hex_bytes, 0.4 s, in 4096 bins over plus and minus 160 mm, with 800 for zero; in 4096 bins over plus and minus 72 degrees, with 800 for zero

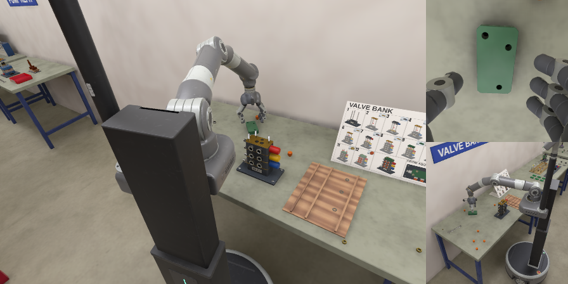R 135 786 1282, 3 100 -1, 100 -3 8, 84, tips 0 -55 176, 30 52 178, 0 52 178, -30 53 178. Base. Camera 860, -7 59 81, 99 12 0

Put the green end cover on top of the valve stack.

8507FB8938087F8809719800800800800800800800800800800800800800800800
